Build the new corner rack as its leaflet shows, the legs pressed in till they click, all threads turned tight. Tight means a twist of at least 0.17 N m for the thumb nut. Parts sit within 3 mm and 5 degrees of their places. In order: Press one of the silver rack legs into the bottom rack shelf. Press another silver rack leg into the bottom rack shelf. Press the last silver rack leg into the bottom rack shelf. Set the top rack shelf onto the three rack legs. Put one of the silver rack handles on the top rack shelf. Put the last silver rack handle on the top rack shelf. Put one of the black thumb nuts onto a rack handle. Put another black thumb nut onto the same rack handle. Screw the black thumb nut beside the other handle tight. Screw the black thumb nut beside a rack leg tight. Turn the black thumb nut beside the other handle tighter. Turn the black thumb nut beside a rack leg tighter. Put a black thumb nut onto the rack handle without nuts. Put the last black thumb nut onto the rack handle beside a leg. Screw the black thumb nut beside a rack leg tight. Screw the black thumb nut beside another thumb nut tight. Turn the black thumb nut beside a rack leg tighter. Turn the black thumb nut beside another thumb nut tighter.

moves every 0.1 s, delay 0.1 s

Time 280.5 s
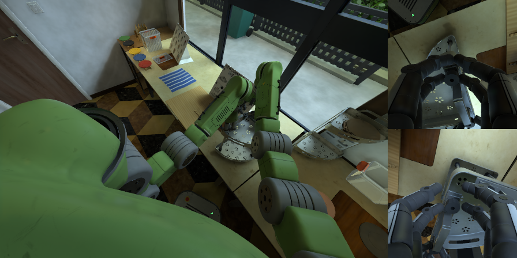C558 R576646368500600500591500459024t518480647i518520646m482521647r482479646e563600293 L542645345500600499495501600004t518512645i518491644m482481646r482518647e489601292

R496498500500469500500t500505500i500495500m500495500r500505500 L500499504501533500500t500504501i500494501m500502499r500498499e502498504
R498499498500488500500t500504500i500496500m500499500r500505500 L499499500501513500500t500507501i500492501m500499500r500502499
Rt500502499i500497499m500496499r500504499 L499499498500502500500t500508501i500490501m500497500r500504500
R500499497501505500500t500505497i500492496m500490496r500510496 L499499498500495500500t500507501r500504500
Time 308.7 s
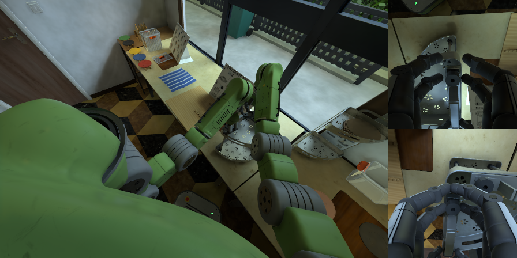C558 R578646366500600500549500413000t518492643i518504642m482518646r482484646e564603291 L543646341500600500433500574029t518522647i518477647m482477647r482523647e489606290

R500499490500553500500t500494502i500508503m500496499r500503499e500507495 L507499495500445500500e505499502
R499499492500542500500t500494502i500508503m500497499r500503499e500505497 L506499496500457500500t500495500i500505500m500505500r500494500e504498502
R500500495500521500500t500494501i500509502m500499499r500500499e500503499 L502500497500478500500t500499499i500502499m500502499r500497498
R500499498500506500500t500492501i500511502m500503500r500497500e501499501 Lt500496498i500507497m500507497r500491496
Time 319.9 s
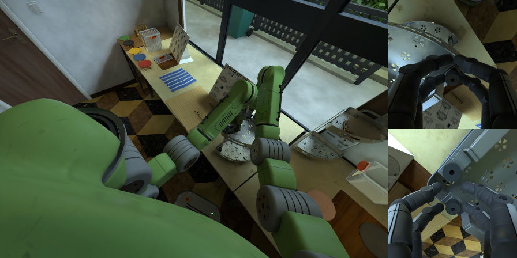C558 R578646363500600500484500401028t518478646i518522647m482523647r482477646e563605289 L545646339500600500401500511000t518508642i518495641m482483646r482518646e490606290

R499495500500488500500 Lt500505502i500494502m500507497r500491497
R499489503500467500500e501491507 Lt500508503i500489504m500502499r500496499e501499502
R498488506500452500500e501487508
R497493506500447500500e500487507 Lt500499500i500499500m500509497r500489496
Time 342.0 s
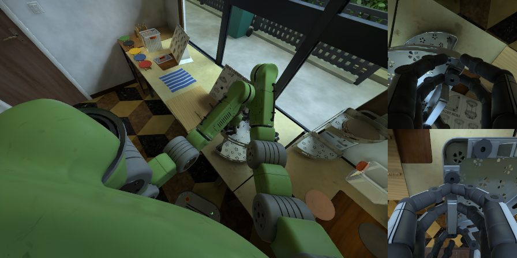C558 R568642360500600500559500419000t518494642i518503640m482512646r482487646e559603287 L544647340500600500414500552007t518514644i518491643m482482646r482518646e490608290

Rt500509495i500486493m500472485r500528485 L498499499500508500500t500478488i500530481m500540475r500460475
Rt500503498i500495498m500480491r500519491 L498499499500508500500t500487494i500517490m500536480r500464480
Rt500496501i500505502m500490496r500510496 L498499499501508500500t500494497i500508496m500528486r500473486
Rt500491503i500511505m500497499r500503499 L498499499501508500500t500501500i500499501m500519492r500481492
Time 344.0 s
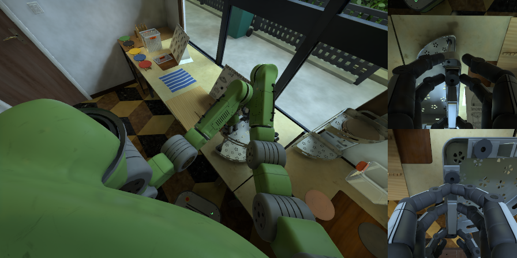C558 R568643360500600500559500419000t518494642i518503640m482512645r482487645e559604287 L542648342500600500445500583029t518523646i518478646m482480646r482520646e488605290

Rt500502498i500496498m500481491r500519491 Li500498500r500503500
Rt500496501i500505503m500490496r500510496 Lm500499500r500501500
Rt500492503i500511505m500497499r500503499
Lt500499500
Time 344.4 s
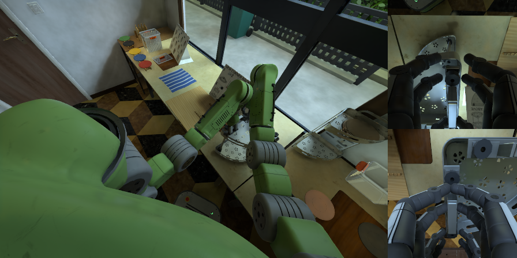C558 R568643360500600500559500419002t518490643i518507642m482513646r482485646e559604287 L542648342500600500445500583032t518524647i518476646m482477647r482523646e488605290

Rt500503499i500497499m500486494r500515494 Li500501500
Rt500518491i500476487m500470484r500530484
Rt500527485i500464476m500460473r500541473
Rt500517490i500476483m500465478r500536478
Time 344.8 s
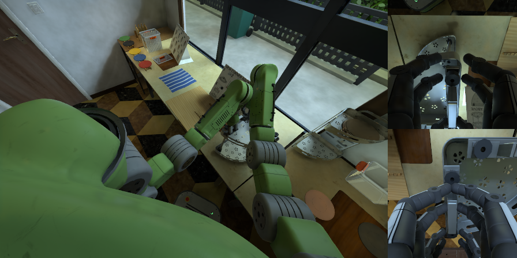C558 R568643360500600500559500419000t518494641i518504641m482512645r482486646e559604287 L542648342500600500445500583030t518523646i518477646m482477647r482523646e488605290

Rt500500499i500496497m500484492r500517492
Rt500483504i500518505m500506500r500495500
Rt500477505i500526507m500513501r500488501
Rt500481504i500523506m500514501r500487501
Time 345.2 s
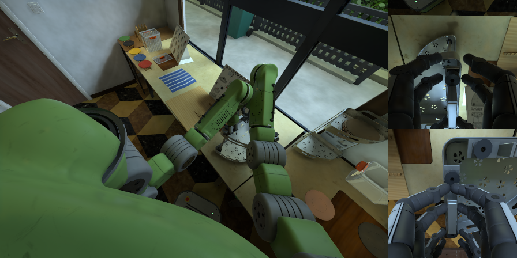C558 R568643360500600500559500419019t518481645i518515644m482516645r482483646e559604287 L542648342500600500445500583030t518523646i518477646m482477647r482523646e488605290

Rt500492501
Rt500499500i500503500m500504500r500496500
Rt500501500r500500501
Ri500499500m500499500r500501500
Rt500501500i500499500
hold
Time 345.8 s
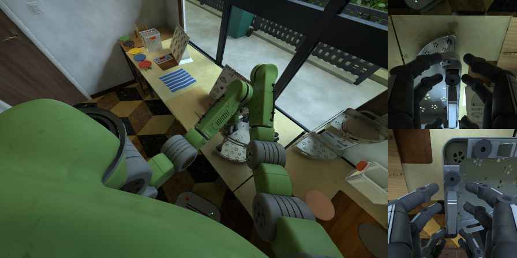C558 R568643360500600500559500419036t518474646i518526647m482525646r482475647e559604287 L542648342500600500445500583030t518523646i518477646m482477647r482523646e488605290

Rt500501500i500499500
Ri500499500
Rt500502501i500498500
Ri500499500
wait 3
R509499505500501500500 L499492499500499500500t500504500i500496500m500496500r500504500
R518498512t500501500i500498500m500498500r500502500 L500484499
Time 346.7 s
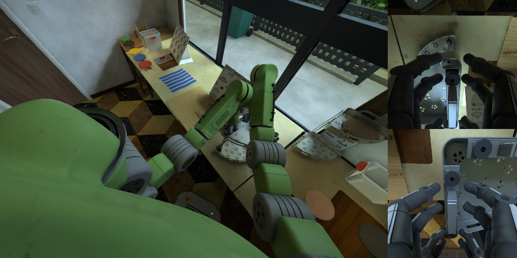C558 R570643361500600499558499419034t518475647i518525647m482525646r482475647e559603288 L542647342500600500444500583031t518524646i518477646m482476647r482524646e488604290

R520497515501494500500 L505485502500499499500
R517499513501485500500 L509491505500498499500
R508500509501474500500 L513495508
R499500504501466500500 L514498509
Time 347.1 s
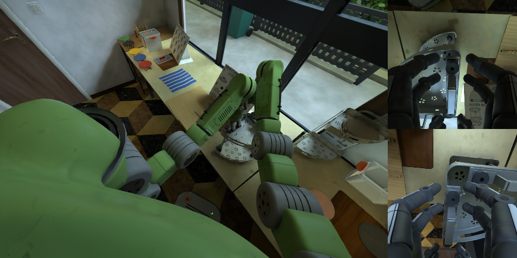C558 R576643367500600499575500433031t518476647i518523647m482523646r482477647e563598292 L546642344500600500443500582038t518527646i518473646m482473647r482527646e491601292

R495501501501464500500 L514499508500500500500
R495501500500466500500 L511499507t500497500i500502500m500503500r500497500
R496502500500472500500 L506500504t500495500i500504500m500505500r500495500
R496504500501480500500 L502501500500499500500m500505500
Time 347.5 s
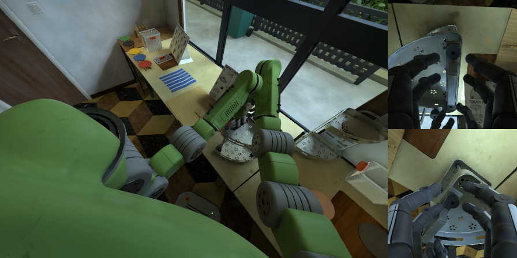C558 R575644368500600499597500477031t518476647i518523647m482523646r482477647e562596293 L550642347500600500443500582034t518525646i518475646m482475647r482525646e496600296

R498508499501489500500 Lt500495500i500504500m500505500r500495500
R499511498500496500500 L499499499501500499500t500495500i500504500m500505500r500495500
R500507498 L499499499501501499500t500495500i500504500m500505500r500495500
Lt500495500i500504500m500505500r500495500
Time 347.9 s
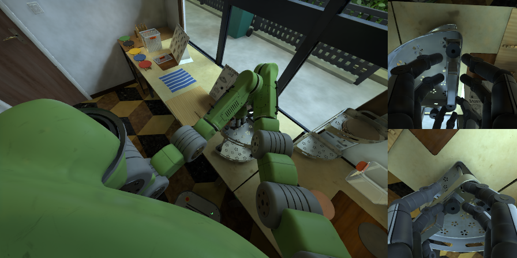C558 R574648368500600500599500487031t518476647i518523647m482523646r482477647e562598292 L551643348501600500442500582023t518519646i518479646m482481647r482519646e496601296

R499499499 Lt500495500i500504500m500505500r500495500
Lt500495500i500504500m500505500r500495500
Lt500495500i500504500m500505500r500495500
R500499498t500503500i500498500m500498500r500502500 Lt500496500i500504500m500505500r500499500
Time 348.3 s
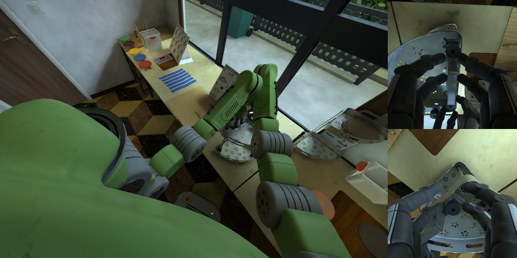C558 R574648368500600500599500487031t518476647i518523647m482523646r482477647e562598292 L551643348501600500443500582013t518513646i518484646m482485647r482515647e496601296

Rt500506500i500495500m500496500r500505500 Li500504500m500500499r500500499
R500499498500501500500i500495500m500496500 Li500504500m500500499r500500499
Rt500506500i500495500m500496500r500501500 Li500501500m500504499r500496499
R500499498500502500500t500505500i500495500m500496500r500499500 Lt500493497i500509496m500514495r500487496
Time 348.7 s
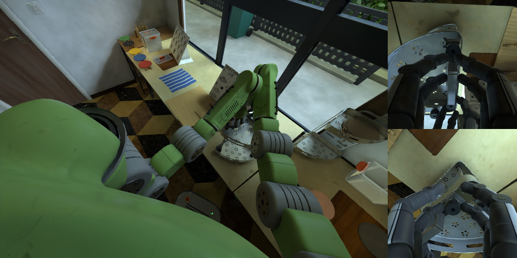C558 R574648368500600500599500486020t518482647i518519647m482520646r482479647e562598292 L551643347501600500443500582006t518510646i518488646m482485647r482516646e496601296

R502499497500519500500t500502499i500498499m500498499r500504499 Lt500486493i500519490m500525489r500477490
R505499496500540500500t500504498i500493497m500492497r500510497 Lt500481490i500526486m500531483r500470484
R507499494500551500500t500508496i500487494m500485494r500517494 Lt500488494i500517491m500527486r500474487
R506499493500554500500t500511495i500483493m500481493r500519493 Lt500496498i500507497m500517493r500483493
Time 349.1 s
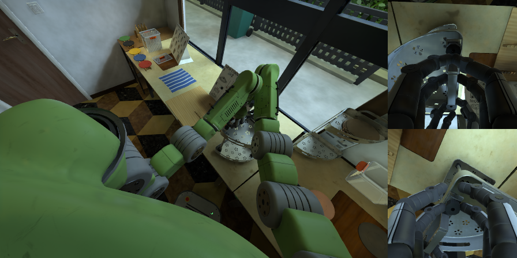C558 R576648367500600500580500441007t518488645i518511644m482518646r482482646e563599292 L551643347501600500443500582000t518504644i518494643m482488646r482514646e496601296

R505499492500554500500i500488495m500482493r500518493 Lt500503501i500496502m500507498r500494498
R503499491500553500500 Lt500504501i500495502m500506498r500495498
R501499491500553500500t500499501i500502502m500491497r500510497
R500499491499551500500t500494503i500509504m500498500r500503500 Lt500500499i500500499m500509496r500491497
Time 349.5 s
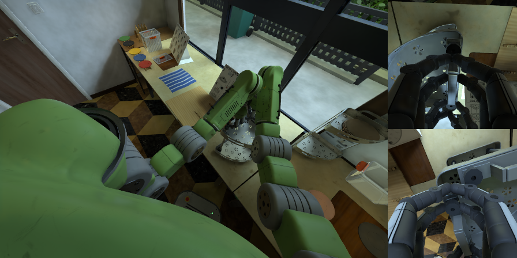C558 R578648364500600501513501401000t518492643i518505642m482517646r482483646e563604290 L551643347501600500443500582002t518508645i518490645m482487647r482515647e496601296

R500499493499534500500t500494502r500503499 Lt500492497i500511495m500518492r500482493
R500499496500514500500r500503499 Lt500485492i500521489m500528485r500472486
Rt500496501i500505501m500498499r500502499 Lt500482490i500525485m500534480r500466481
R499499499500499500500t500494501i500507501m500501500r500499500 Lt500489494i500516492m500527486r500473487
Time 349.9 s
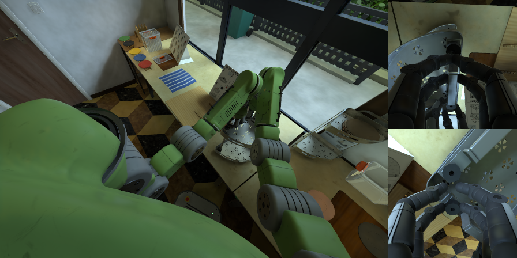C558 R578648363500600500482500402011t518486645i518513645m482519646r482481646e564606289 L551643348501600500443500582000t518504643i518494643m482488647r482514646e496601296

Rt500492501i500509501m500504500r500496500 Lt500497498i500506497m500517492r500483493
Rt500493501 Lt500504501i500496501m500507497r500493497
Rm500503500 Lt500505501i500494502m500506498r500495498
Lt500504501m500506498
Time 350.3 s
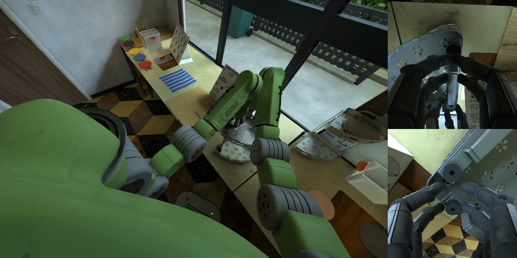C558 R578648363500600500483500402028t518478647i518522646m482522646r482478646e564605289 L551643348501600500443500582000t518508644i518491644m482487647r482515647e496601296

Lt500495498i500507497m500517493r500483493
Lt500484491i500523487m500530483r500470484
Lt500475484i500534476m500542471r500458472
Lt500482489i500525484m500537476r500463477
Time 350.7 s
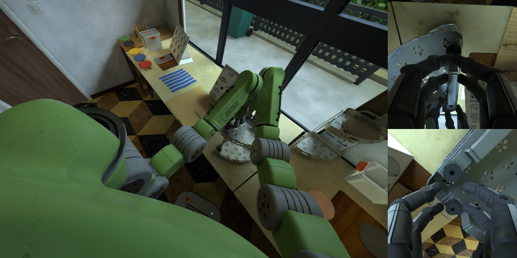C558 R578648363500600500483500401029t518478647i518522646m482523646r482478646e563605289 L551643347501600500443500582000t518505642i518495642m482488646r482514646e496601296

R499496500500489499500 Lt500489494i500516491m500529484r500471485
R499490503500468499500 Lt500496498i500507497m500520491r500480491
R498487506500451500500 Lt500503501i500497502m500510496r500490497
R497492507500445500500 Lt500506502i500492503m500505498r500495498
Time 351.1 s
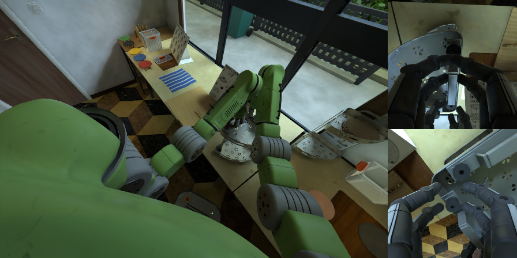C558 R578645365500600500525500403029t518478647i518522646m482523646r482478646e563601291 L551643348501600500443500582000t518506643i518494642m482488647r482514646e496601296

R495501505500444500500
R494508504500444500500 Lt500499500i500500499m500511496r500489496
R493510503501444500500 Lt500486493i500519490m500528486r500473487
R492506502501444500500 Lt500475485i500534478m500540473r500460474
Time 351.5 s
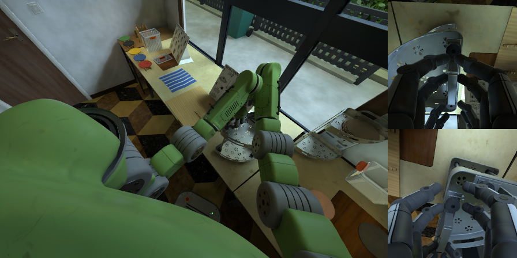C558 R575647367500600500589500454029t518478647i518522646m482523646r482478646e562598292 L551643347501600500443500582000t518506643i518492642m482488647r482514646e496601296

R493501500501456500500t500506500i500496500m500495500r500505500 Lt500478486i500531479m500542470r500458472
R496499499501478500500i500490500m500490500r500510500 Lt500484490i500522486m500536477r500464478
Rt500506500m500490500r500504500 Lt500491495i500514493m500528485r500472486
R500500498500499500500t500506500i500495500m500501500r500500499 Lt500498498i500504498m500519491r500482492
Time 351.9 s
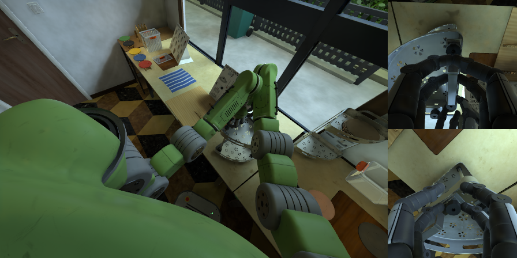C558 R574647368500600501600500493016t518483647i518515647m482520648r482479648e561597292 L551643347501600500443500582000t518505642i518495641m482488646r482514646e496601296

Rt500503499i500498499m500495498r500507498 Lt500505502i500495503m500509497r500491498
Rt500510495i500486493m500481492r500521492 Lt500507502i500491504m500506498r500495498
R500499497500501499500t500519490i500472485m500467484r500535484 Lm500506498r500495498
R500499497500500499500t500526484i500464476m500456473r500546472 Lt500493497i500508496m500520491r500481492
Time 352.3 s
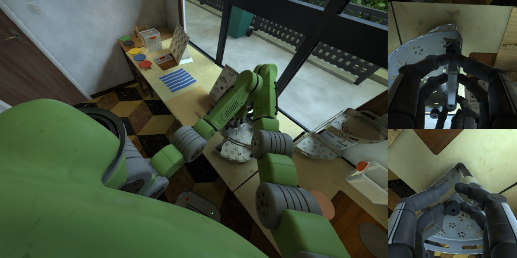C558 R574648368500600501600500493000t518493643i518504642m482518646r482480647e561597292 L551643347501600500443500582007t518511644i518488645m482486647r482514646e496601296

Rt500492503i500511505m500497500r500505499 Lt500480490i500527484m500536479r500467481
R499499497500500500500i500513505r500502500 Lt500474484i500536475m500545469r500460472
R498499498t500491503i500513505m500499501 Lt500481488i500526482m500542472r500463475
Rt500495502m500497500r500503500 Lt500488493i500518489m500534480r500470483
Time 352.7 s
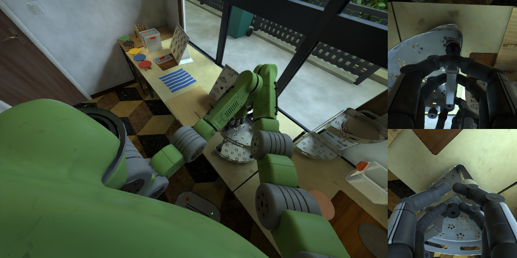C558 R574648368501600501600500493011t518486646i518513646m482518647r482483647e561597292 L551643347500600500443500582000t518504642i518495641m482487647r482512645e495601296

R498500498500501500500 Lt500495497i500509496m500525487r500479490
R499500498500504500500i500501500m500495499 Lt500502501i500499501m500516494r500488496
R500500497500507500500t500501500m500494499r500504499 Lt500508503i500490504m500507497r500497499
R500500497500508500500i500499500
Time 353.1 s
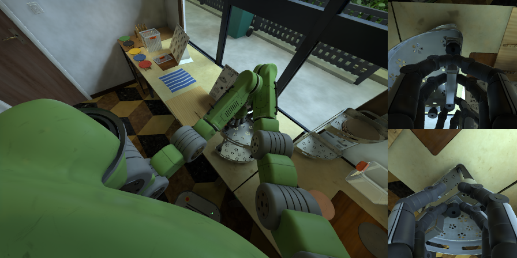C558 R574648368501600501599499488016t518484647i518516646m482518648r482484647e561597292 L551643347501600500443500582000t518508643i518492643m482486647r482513646e496601296

R500500498500508500500m500493498 Lt500501500i500499500m500513494r500491496
R500500498500508501500m500492498r500504499 Lt500485493i500520490m500530485r500474487
R499500498500508501500 Lt500474485i500535477m500542472r500461475
R499500498500508500500m500491497 Lt500477486i500532479m500544470r500460473
